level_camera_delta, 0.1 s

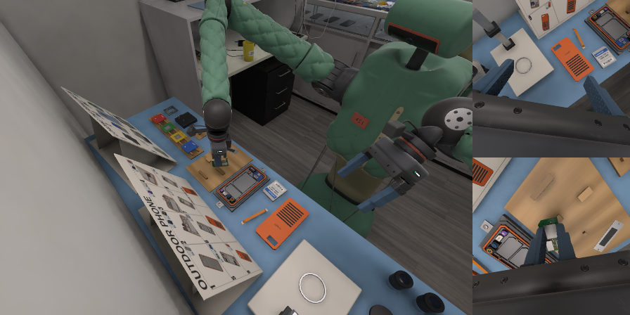R -92 592 502, -10 99 -3, -18 1 98, 18. L 250 416 264, -65 73 -19, 6 30 95, 110. Base. Camera 1483, -3 75 66, 100 4 0

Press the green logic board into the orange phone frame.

R509498483499519498498 B500500500
